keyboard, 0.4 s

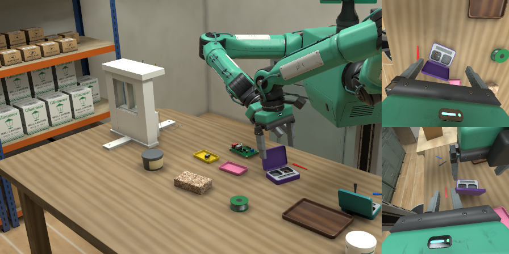R 259 590 1356, 55 54 -64, -76 1 -65, 28. L 225 597 1250, 10 99 -12, -80 1 -60, 110. Camera 695, -2 38 92, 100 5 0

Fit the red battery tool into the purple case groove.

R> a28 w33 L> d5 f41 w17 e10
